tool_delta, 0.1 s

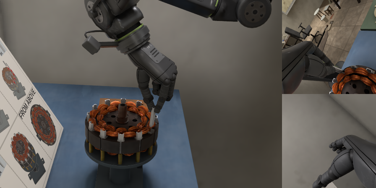R -156 183 996, -63 -12 -77, -77 -5 64, 81, tips 13 -10 103, 18 89 104, 3 90 105, -11 90 102, -24 88 86. L 45 362 651, 3 100 9, -90 -1 44, 0, tips 12 -34 104, 14 -45 106, 5 -37 56, -8 -35 50, -18 -34 45. Base. Camera 572, 3 46 89, 100 -6 0

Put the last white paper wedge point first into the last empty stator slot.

R500499500500500500500 L501500503500501500500t501493497i501508497m500500500r500501500l500500500 B500500500
